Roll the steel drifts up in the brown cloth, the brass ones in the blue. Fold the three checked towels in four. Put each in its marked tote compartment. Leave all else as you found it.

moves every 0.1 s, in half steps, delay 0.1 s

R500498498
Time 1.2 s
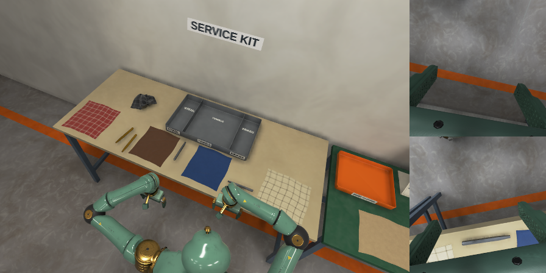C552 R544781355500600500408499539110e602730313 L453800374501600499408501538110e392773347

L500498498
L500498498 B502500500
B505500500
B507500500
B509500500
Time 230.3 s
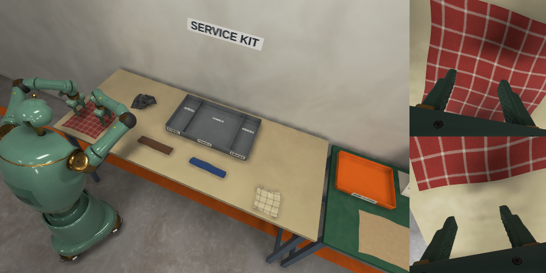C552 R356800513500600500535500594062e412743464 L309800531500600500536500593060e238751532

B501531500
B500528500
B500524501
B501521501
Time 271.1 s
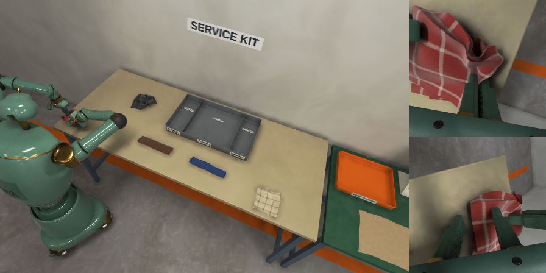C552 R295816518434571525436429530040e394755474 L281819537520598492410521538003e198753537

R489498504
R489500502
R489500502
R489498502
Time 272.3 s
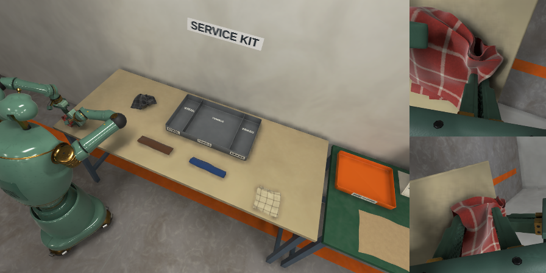C552 R291811520428564527442423528040e393757476 L281819537520598492410521538003e198753537

R496486499503500509500
R496486499503500509500
R496486499505500509500
R498486500505500509500
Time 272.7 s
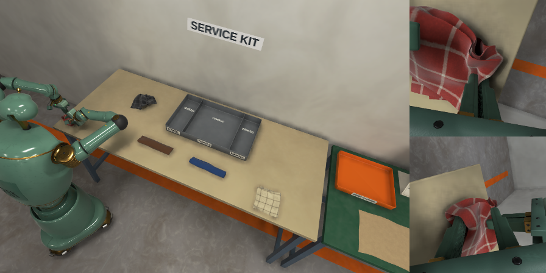C552 R290809520424558529447419526037e395759475 L281819537520598492410521538003e198753537

R498490500
hold
hold
hold
R502494498502500502500
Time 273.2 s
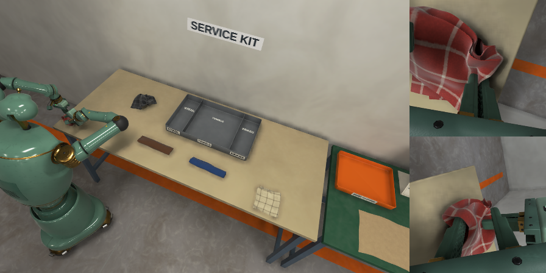C552 R290807520422556530450417525037e396760474 L281819537520598492410521538003e198753537

R505490497501500504500
R505486497501500506500
R505486497501500506500
R505486497503500507500
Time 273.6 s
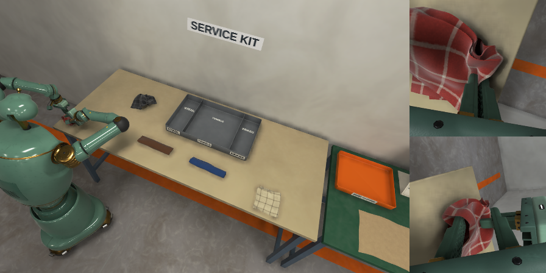C552 R290805519421553530452416524037e397761472 L281819537520598492410521538003e198753537

R505486497
R502488498502500502500
R500488498502500502497
R500488498
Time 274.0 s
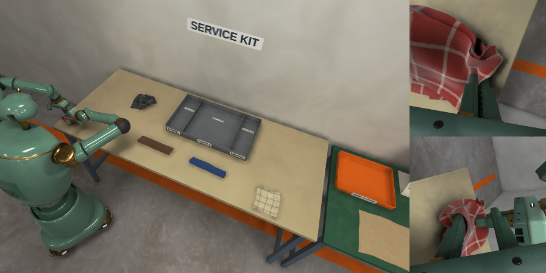C552 R291803519419550531455414523037e399762470 L281819537520598492410521538003e198753537

R502488498500500500500
R502490498
R502490498
hold
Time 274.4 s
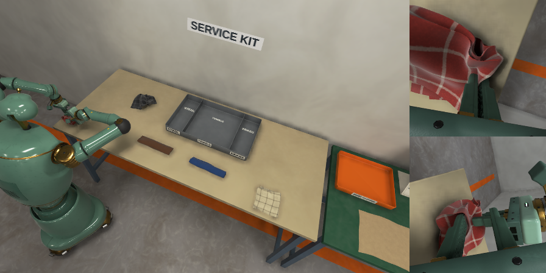C552 R292800519419550531455413523034e399761469 L281819537520598492410521538003e198753537

hold
hold
hold
R494502499498500498500
R490506500499500496500e490484511
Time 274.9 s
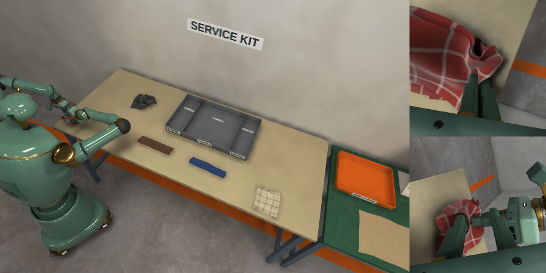C552 R292800519419550531455413523034e400761469 L281819537520598492410521538003e198753537

R490508500499500496500
R492506501499500496500
R492506499499500496500
R490506498499500496500
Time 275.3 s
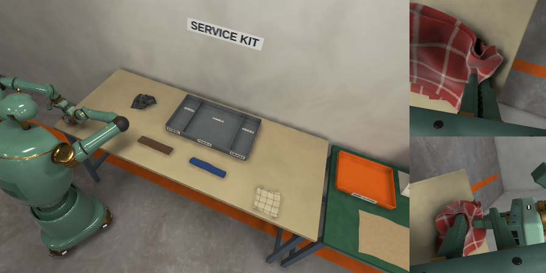C552 R290801519421553530453415524034e397759472 L281819537520598492410521538003e198753537

R490508500499500496500
R492506501499500496500
R496502499
hold
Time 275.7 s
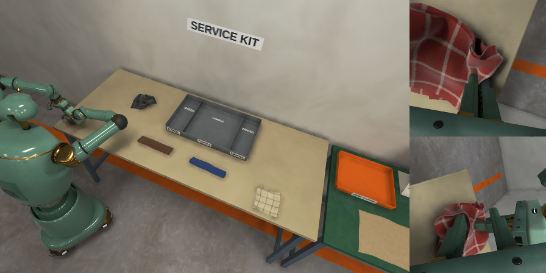C552 R288803519422555530450417525034e395757474 L281819537520598492410521538003e198753537

hold
hold
R498500500
hold
hold
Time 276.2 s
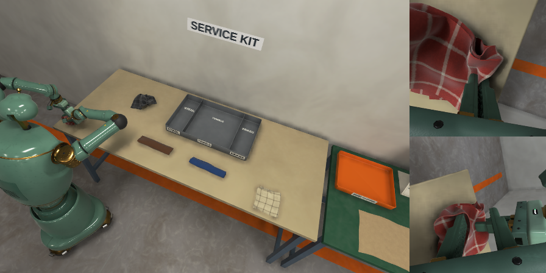C552 R288803519422556530450417525034e395757474 L281819537520598492410521538003e198753537

hold
R500498498
R500500498500500500493
R502502498
R505504497500500500493
R505506497
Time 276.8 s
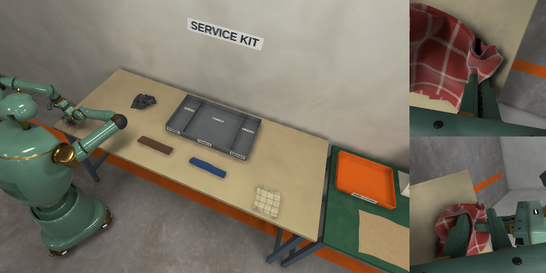C552 R288803519422556530450417525027e395757474 L281819537520598492410521538003e198753537

R503506496500500500494
R503506496
R503506496500500500494
R505506497
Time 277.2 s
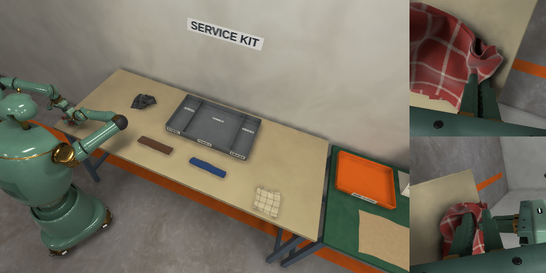C552 R289805519422556530450417525014e395758474 L281819537520598492410521538003e198753537

R505506497500500500495
R505506497
hold
hold
